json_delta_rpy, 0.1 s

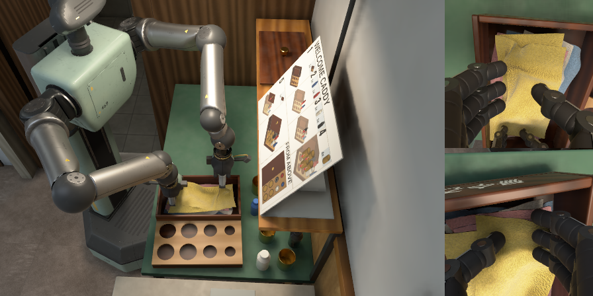R 408 -103 845, -12 25 -96, -42 86 28, 27, tips 0 -23 145, 23 21 147, 0 21 147, -23 21 147. L 564 -20 926, -1 -1 -100, 45 -89 0, 26, tips 0 22 145, 23 -21 147, 0 -21 147, -23 -21 146. Base. Camera 908 -696 2065, -28 55 -78, 89 45 0

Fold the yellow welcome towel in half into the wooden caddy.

{"right": {"position": {"x": -0.1, "y": 0.6, "z": 0.2}, "grip": 0.21}, "left": {"grip": 0.21}}
